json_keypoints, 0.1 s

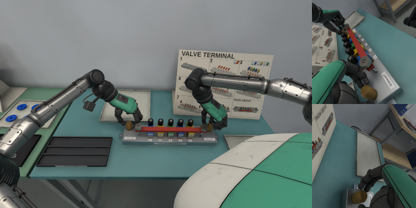R 514 -88 64, -1 1 -100, -41 -91 0, 26, tips 7 26 123, 24 66 124, 7 69 125, -10 40 60, -21 40 55. L 513 247 60, -1 0 -100, 5 100 0, 29, tips 16 -25 124, 24 -69 125, 6 -69 125, -10 -39 63, -21 -38 57. Base. Camera 121 160 535, 73 -3 -68, -1 -100 4
{"right": {"points": [515.9, -89.0, 184.3, 523.8, -66.9, 64.4, 504.9, -109.2, 64.3], "thumb": [7.1, 26.2, 122.7], "index": [24.5, 65.8, 124.1], "middle": [7.1, 69.3, 124.8], "ring": [-9.8, 40.3, 60.1], "little": [-21.4, 39.9, 54.7]}, "left": {"points": [513.8, 247.6, 179.7, 513.8, 271.7, 59.6, 511.3, 222.3, 59.9], "thumb": [16.0, -24.8, 123.8], "index": [24.0, -69.1, 125.0], "middle": [6.1, -69.4, 124.9], "ring": [-9.6, -39.3, 63.0], "little": [-21.1, -38.5, 57.2]}, "base": [0.0, 0.0, 0.000]}

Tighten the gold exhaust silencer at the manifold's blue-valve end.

{"right": {"points": [515.4, -88.7, 183.9, 518.2, -64.7, 63.9, 509.1, -111.5, 63.8], "thumb": [14.1, 25.3, 123.7], "index": [23.5, 67.7, 125.1], "middle": [6.1, 69.3, 124.8], "ring": [-9.8, 40.7, 63.4], "little": [-21.6, 39.9, 57.0]}, "left": {"points": [514.2, 246.9, 179.3, 508.3, 271.3, 59.4, 517.4, 222.9, 59.2], "thumb": [15.7, -24.4, 123.8], "middle": [6.1, -69.3, 125.0], "ring": [-9.6, -39.3, 65.0], "little": [-21.1, -38.5, 59.3]}, "base": [0.1, 0.0, 0.000]}
